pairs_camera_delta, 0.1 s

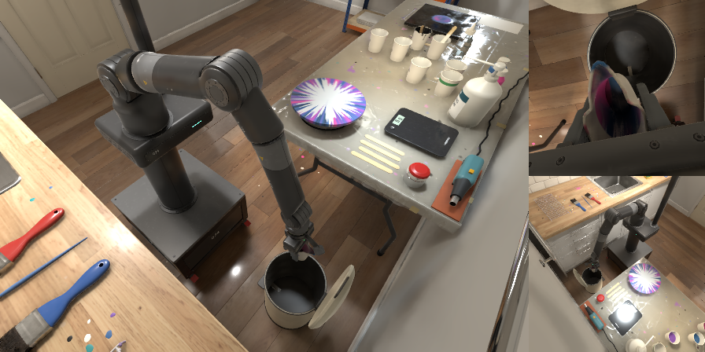R 124 256 945, 15 67 73, -61 64 -47, 54. Camera 1457, -1 -61 -80

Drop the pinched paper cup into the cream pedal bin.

position x=-2 y=+52 z=+29 rotation rx=-0.4 ry=+0.1 rz=-0.1 grip=-3
